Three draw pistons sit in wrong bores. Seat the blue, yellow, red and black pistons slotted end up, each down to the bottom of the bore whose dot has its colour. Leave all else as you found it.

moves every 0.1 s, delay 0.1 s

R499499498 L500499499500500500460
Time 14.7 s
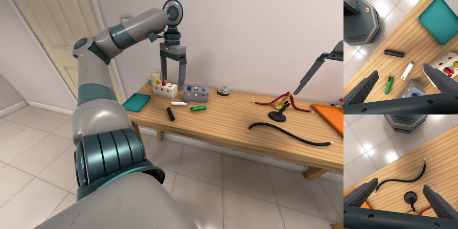C540 R627555330500600500443500582128e600504251 L499564384500600500443500582128e421527372

L502499501501500499460
L505499504502500498460
L511498511504499495462e503506503
L518498519506499492500e504511505
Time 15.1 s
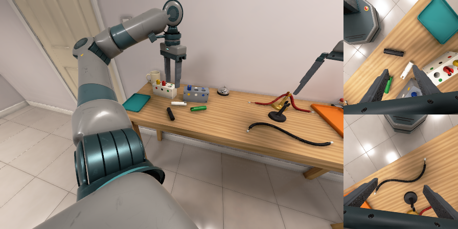C540 R627555330500600500443500582128e599504251 L501564386502600502443500582050e421527372

L528499530509499487500e506516507
L536499540512499484500e504515506
L542500546514498481500
L545502549515497480500
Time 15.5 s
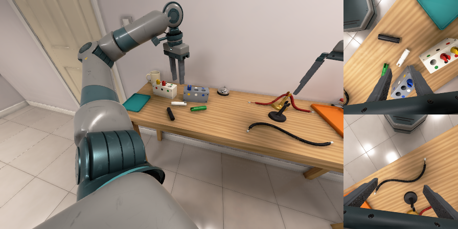C540 R627555331500600500443500582128e599504251 L511564397517598512442500581050e423531374

L543508546515498481500
L538515541513498483500
L529521532511499486500
L521525523508499489500
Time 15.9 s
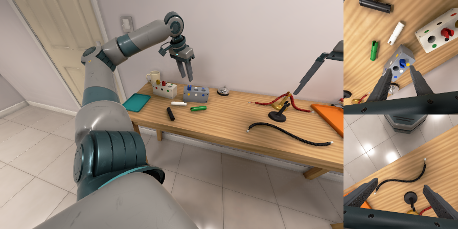C540 R627555331500600500443500582128e599503251 L525570413536589527440500580050e423536375

L512523513
L506518505
L502510501
L501504499501500499500
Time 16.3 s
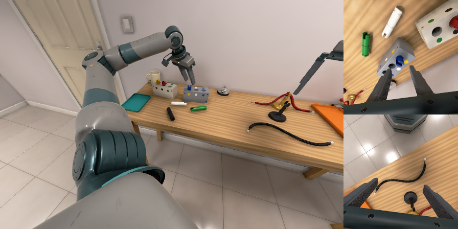C540 R628553336500600500443500582128e601501257 L528573420539587530439500579050e422537380

hold
hold
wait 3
L499497497
hold
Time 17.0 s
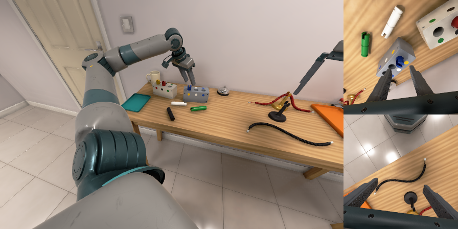C540 R627555330500600500443500582128e599504251 L528576415540587530439500579050e421540375

hold
hold
hold
L500503499
L500508499
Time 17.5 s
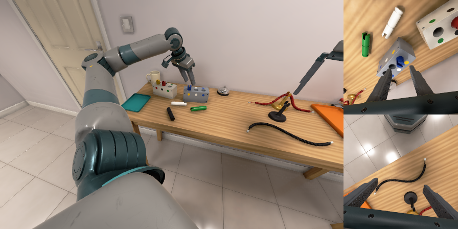C540 R627555330500600500443500582128e599504251 L527576415540587530439500579050e421540375

L500514500
L500518500
L500518499
L500516499
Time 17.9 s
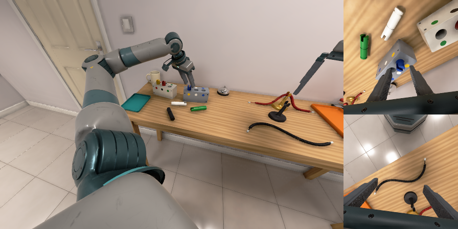C540 R627555331500600500443500582128e599504251 L528581415540587530439500580050e420542375

L499511499
L499507499
hold
L500501498
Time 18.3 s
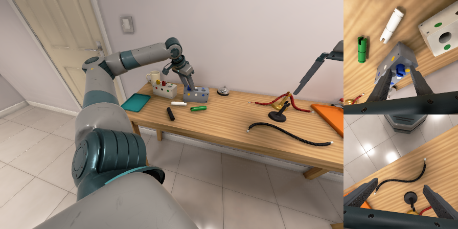C540 R628553336500600500443500582128e601501257 L528583420540587531439500579050e420541379

hold
L500499498500500500460
L500498499500500500460
L500498499500500500460
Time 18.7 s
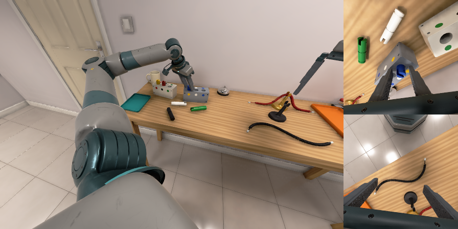C540 R627555330500600500443500582128e599504251 L528585415540587530439500580025e420543375

L500498499500500500490
L500498499500500500490
L500498499500500500490
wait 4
R500498498 L499497499
R500493498e499497504 L499492499e500492500
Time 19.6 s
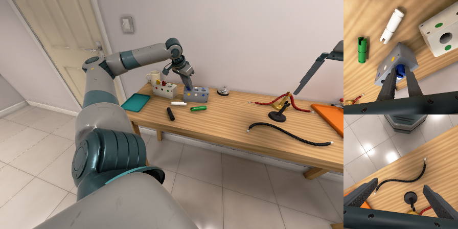C540 R627555330500600500443500582128e599504251 L528585415540587530439500580024e420543375

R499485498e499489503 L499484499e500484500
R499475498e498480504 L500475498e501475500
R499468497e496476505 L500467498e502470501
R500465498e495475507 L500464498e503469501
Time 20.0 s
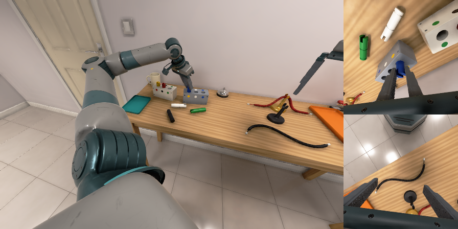C541 R628553331500600500443500582128e600502252 L528583415540587530439500579024e420542374

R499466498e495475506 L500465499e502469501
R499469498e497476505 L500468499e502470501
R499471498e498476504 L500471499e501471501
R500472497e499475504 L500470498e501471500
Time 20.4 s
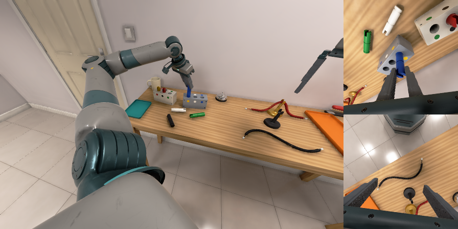C542 R628554328500600500443500582128e600504249 L529584413540587530440500580024e422544373

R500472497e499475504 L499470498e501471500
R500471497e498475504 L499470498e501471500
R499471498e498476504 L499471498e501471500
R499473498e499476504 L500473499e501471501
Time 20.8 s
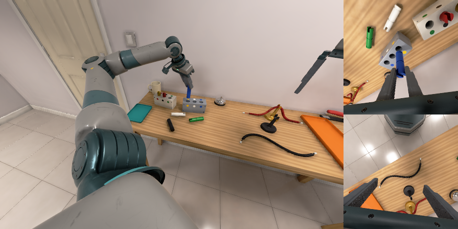C540 R632556334500600500443500582128e604506255 L532586418540587530439500579024e424546378

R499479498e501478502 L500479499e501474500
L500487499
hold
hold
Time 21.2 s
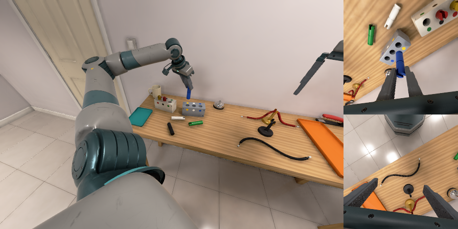C540 R631552329500600499443500582128e603500249 L531582414540587530440500580024e423540374

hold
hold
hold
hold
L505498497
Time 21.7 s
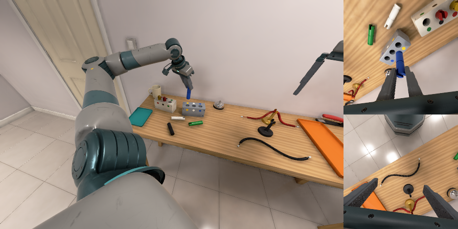C540 R631552329500600500443500582128e603500249 L531582414540587530440500580024e423540373

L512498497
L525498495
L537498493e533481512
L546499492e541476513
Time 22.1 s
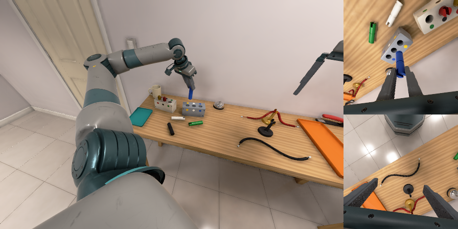C540 R631552329500600500443500582128e603500249 L538582413540587530439500580024e429536375

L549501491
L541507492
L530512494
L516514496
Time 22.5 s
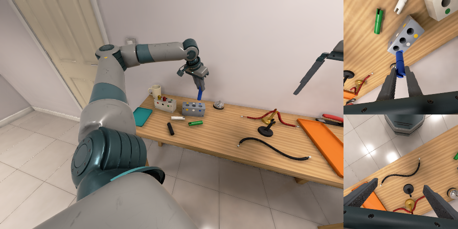C540 R631552329500600500443500582128e602500249 L551584411539587530439500580024e440529379

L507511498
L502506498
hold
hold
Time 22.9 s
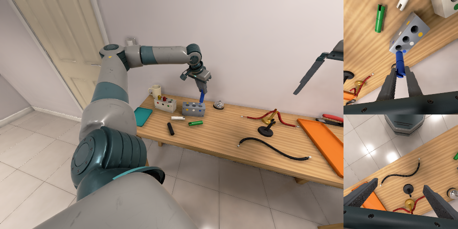C540 R630552329500600500443500582128e602500249 L553587410540587530440500580024e442530379

L500499498
hold
hold
L499503499
L499507499
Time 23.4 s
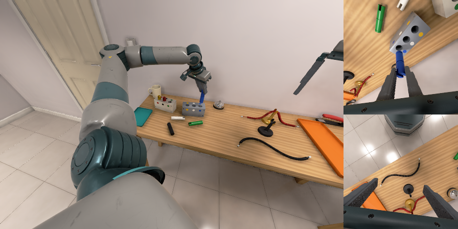C540 R630552329500600500443500582128e602500249 L554587410540587530440500580024e442530379

L499512499500500501500
L499515499
L499515499
L500514498
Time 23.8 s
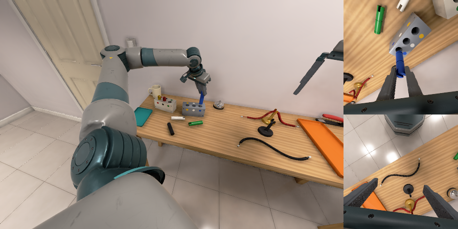C540 R630552329500600500443500582128e602500249 L553593411539587530440500580024e442531380

L500511498
L500508498
L499506499
L499505499
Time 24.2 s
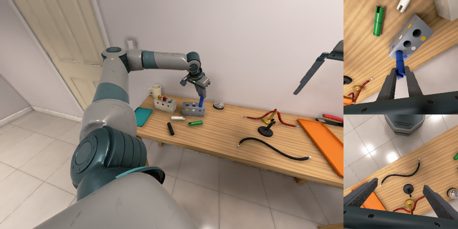C540 R630552329500600500443500582128e602500249 L553596410539587530440500580024e442533380

hold
hold
hold
hold
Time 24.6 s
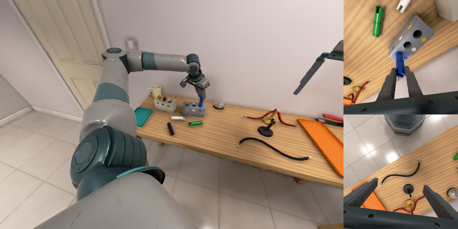C540 R630552329500600500443500582128e602500249 L553597410539587530440500580024e442533380

L500503498
L500509498
L500517498
L499523499
L499526499
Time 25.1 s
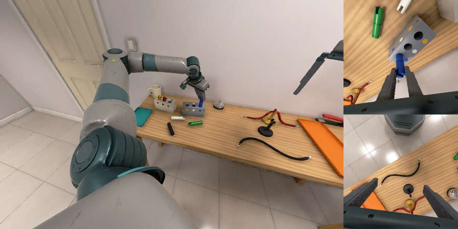C540 R630552329500600500443500582128e602500249 L553602410539587530440500580024e443534380

L499527499
L499524498
L499520498
L500514498
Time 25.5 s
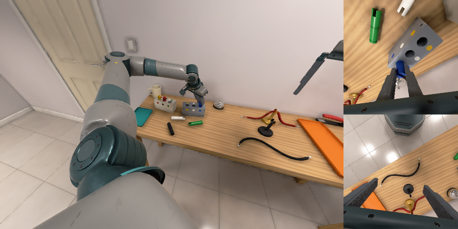C540 R630552329500600500443500582128e602500249 L553611410539587530440500580024e443537381

L500509498
hold
hold
L500501499
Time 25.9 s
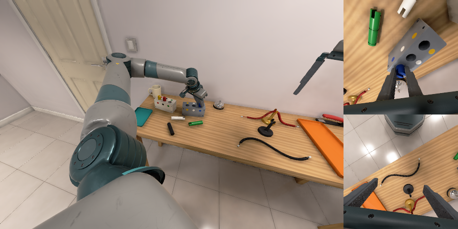C540 R630552329500600500443500582128e602500249 L553613410539587530440500580024e444538381

hold
hold
L500499499
hold
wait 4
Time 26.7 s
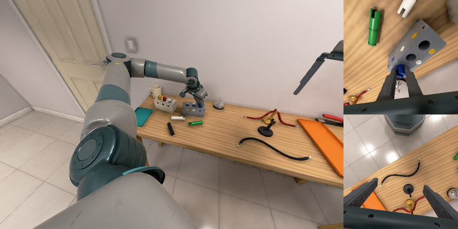C540 R630552329500600500443500582128e602500249 L553613411539587530440500580024e444538381

hold
hold
L500498499500500500526
hold
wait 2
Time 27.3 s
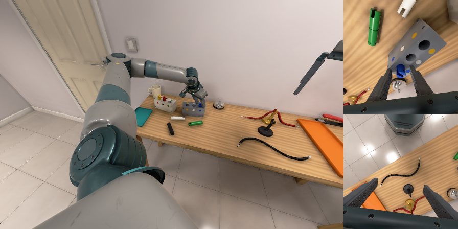C540 R630552329500600500443500582128e602500249 L553613411539587530440500580050e444538381

hold
L499497498
L499495498
L499488498
L500478498
L496473500500501500500
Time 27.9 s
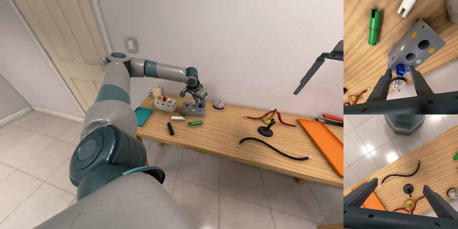C540 R630552329500600500443500582128e602500249 L553611410539587530440500580050e443537381

L491472501
L479477505500503500500
L467485509500504500500
L451492515501507500500
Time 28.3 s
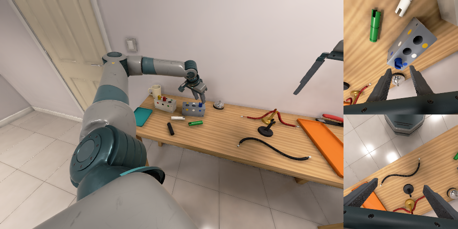C540 R630552329500600500443500582128e602500249 L548602412540587529442500581050e437538379

L438496519501508500500
L428498521500510500500
L424499522500510500500
L423499523500510500500
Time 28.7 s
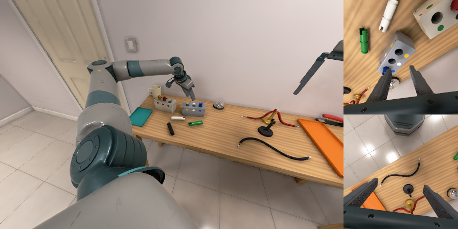C540 R630552329500600500443500582128e602500249 L530602418543587525449500586050e418548372

L423499523500510500500e459532472
L422499523500510500500e464531473
L423499523501511500500e471528476
L427500521501510501500e478522480
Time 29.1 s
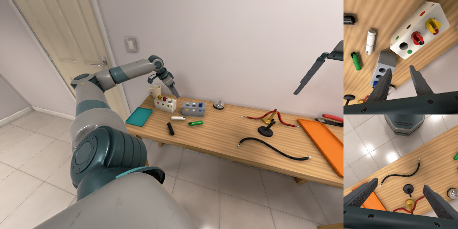C540 R631552329500600500443500582128e603500249 L505602427546587520459501591050e405559362

L434499519501509501500e485518485
L448499515500507501500
L462500511500505501500
L477503507
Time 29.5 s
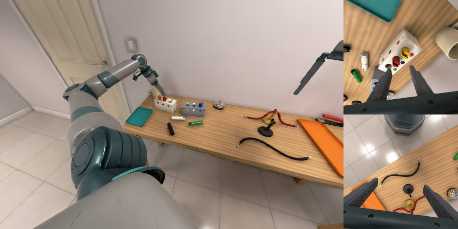C540 R631552329500600500443500582128e603500249 L485602433548586515469500595050e401564358

L488506503
L495506500
hold
hold
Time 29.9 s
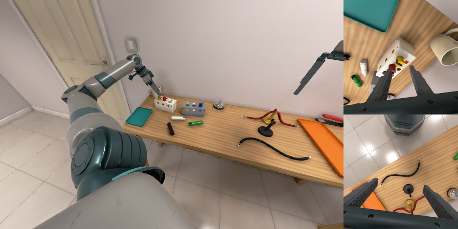C540 R631552329500600500443500582128e603500249 L480604435547587515470500596050e400564357

hold
L500499499
L500503499
L500507498500500499500
L501512498
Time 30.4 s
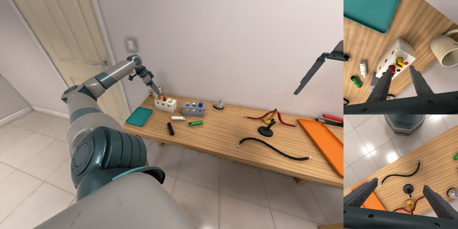C540 R631552329500600500443500582128e603500249 L480605435547587515470500596050e400565357

L501516498
L500516499
L499515498
L499510499
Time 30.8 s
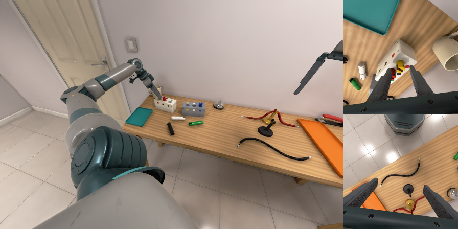C540 R631552329500600500443500582128e603500249 L480610435548587515470500595050e399565356

L500507498
hold
hold
hold
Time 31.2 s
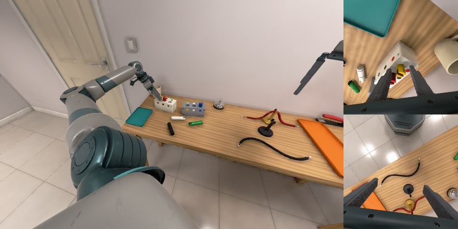C540 R631552329500600500443500582128e603500249 L480613435548587515470500595050e399565356

L499498499500501500460
L499498499500501500460
L500498499500500500471
hold
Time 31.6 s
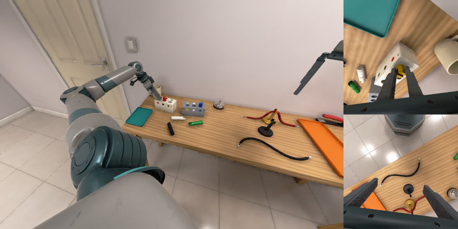C540 R631552329500600500443500582128e603500249 L480613435548587514471500596024e399565356

hold
hold
L500491499
L500482499
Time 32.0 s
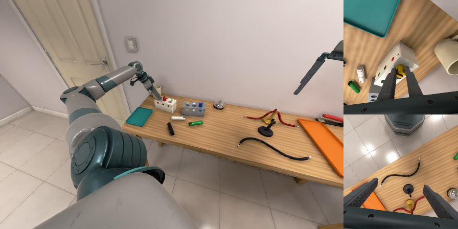C540 R631552329500600500443500582128e603500249 L480613435548587514470500596024e399565356

L500468499e504497504
L500457498e506496506
L500449498
L500447498
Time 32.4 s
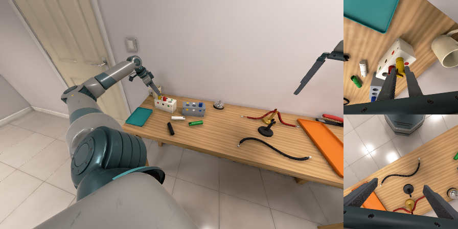C540 R631552329500600500443500582128e603500249 L480599435548586515470500595024e400564357

L504450497
L510456495
L521467490500499500500
L532479485
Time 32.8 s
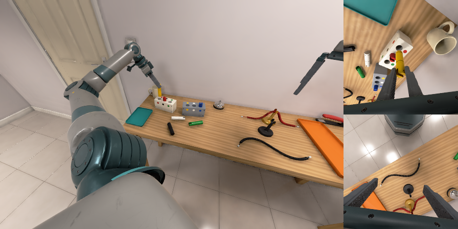C540 R631552329500600500443500582128e603500249 L483586434548587515470500595024e403560360

L546489480500498500500
L557494476500498499500
L564497473500497499500
L567498471500497499500
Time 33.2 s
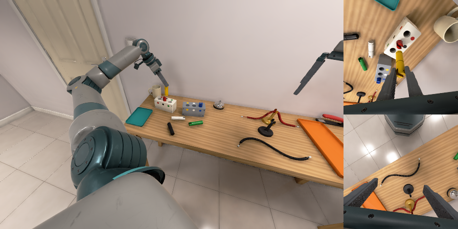C540 R631552329500600500443500582128e603500249 L500584427547587516467500595024e407555364

L568499470500497499500
L566499471500497499500
L559499474
L550499477500498500500
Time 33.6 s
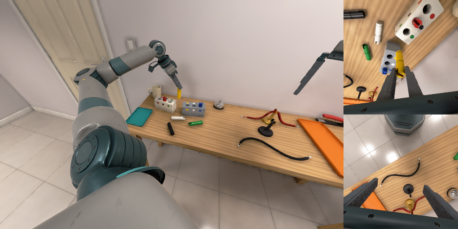C540 R631552329500600500443500582128e603500249 L523584417547586518464500593024e416548370

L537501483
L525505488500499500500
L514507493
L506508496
